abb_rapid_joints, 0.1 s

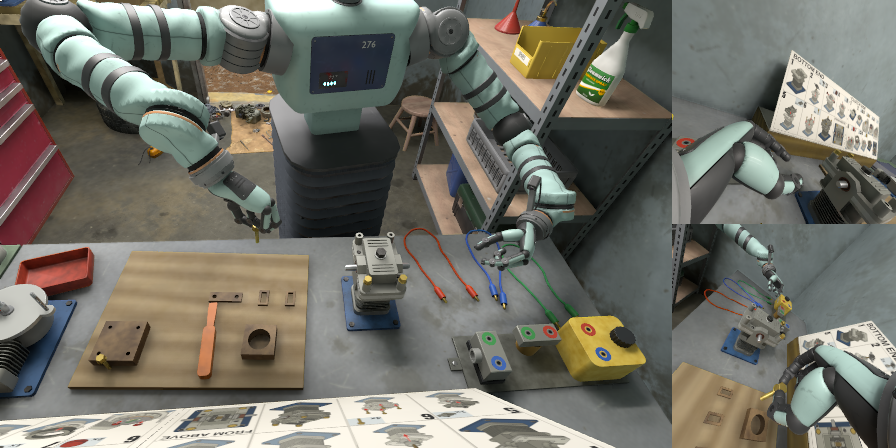R joints 79 95 -74 117 123 -52 -3, 451 -271 231, 0 0 -100, 62 79 0, 3, tips 14 27 90, 16 48 92, 5 37 53. L joints 34 43 -25 85 131 -50 24, 542 135 157, -20 -95 -26, -98 21 0, 12, tips 13 -22 104, 13 -56 105, 5 -37 62. Torso joints 259. Base. Camera 871 -292 678, -65 24 -72, 29 96 6
T_ROB_R: MoveAbsJ [79.2,94.6,-74.2,117.0,123.4,-51.7,-3.3], vmax, fine, tool0;
T_ROB_R: g_MoveTo 2.5;
T_ROB_R: Set_thumb [14.5,27.4,90.2];
T_ROB_R: Set_index [16.1,47.7,92.3];
T_ROB_R: Set_middle [5.3,37.4,53.2];
T_ROB_L: MoveAbsJ [33.6,43.2,-24.5,84.7,130.6,-50.3,23.5], vmax, fine, tool0;
T_ROB_L: g_MoveTo 11.6;
T_ROB_L: Set_thumb [12.7,-22.3,104.2];
T_ROB_L: Set_index [12.9,-56.4,105.3];
T_ROB_L: Set_middle [5.5,-36.6,62.4];
Set_torso [259.2];
Set_base [0.0,0.0,0.0];

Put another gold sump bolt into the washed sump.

T_ROB_R: MoveAbsJ [81.8,85.9,-72.4,116.6,124.0,-55.3,-2.3], vmax, fine, tool0;
T_ROB_R: g_MoveTo 0.0;
T_ROB_R: Set_thumb [15.8,32.5,88.0];
T_ROB_R: Set_index [16.8,41.7,89.2];
T_ROB_R: Set_middle [5.4,37.5,53.2];
T_ROB_L: MoveAbsJ [33.6,43.2,-24.5,84.7,130.6,-50.4,23.5], vmax, fine, tool0;
T_ROB_L: g_MoveTo 11.9;
T_ROB_L: Set_thumb [12.9,-22.4,104.4];
T_ROB_L: Set_index [12.5,-56.0,105.1];
T_ROB_L: Set_middle [5.4,-36.6,62.6];
Set_base [0.0,0.1,0.0];
